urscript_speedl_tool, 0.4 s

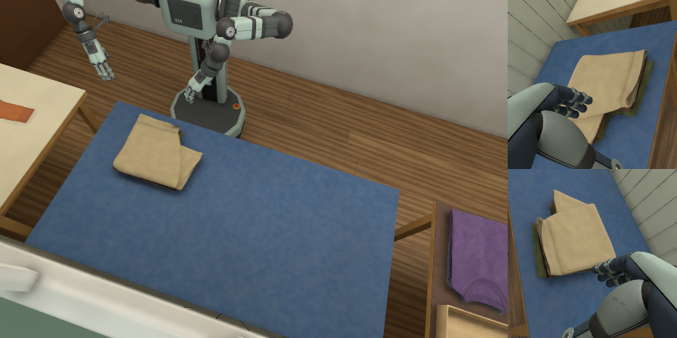R -492 916 843, 10 98 18, 32 14 -94, 81, tips 12 -10 103, 18 89 104, 3 89 105, -11 91 102. L -142 916 748, 1 98 20, 78 -13 61, 81, tips 12 10 103, 18 -90 104, 3 -89 105, -11 -90 102. Base. Camera 1175, 7 91 42, 100 -7 0

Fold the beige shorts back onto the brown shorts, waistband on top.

halt
